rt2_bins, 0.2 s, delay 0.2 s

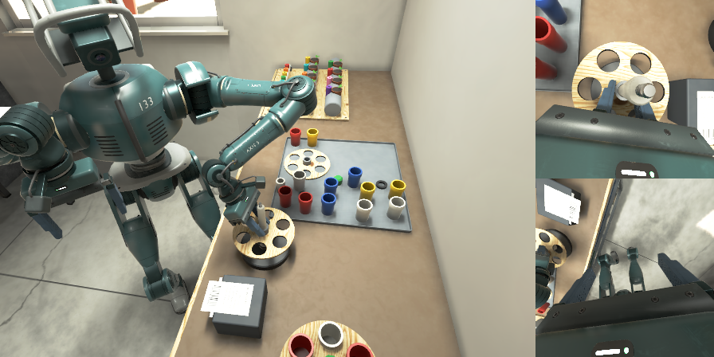R 398 -123 333, 0 0 -100, 0 -100 0, 110. L 423 226 103, 38 36 -85, 69 -73 0, 31. Base. Camera 905 37 777, -66 30 -69, 46 88 -6

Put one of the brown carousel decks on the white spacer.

0 128 128 128 128 128 128 0 128 128 128 129 127 128 158 128 128 128
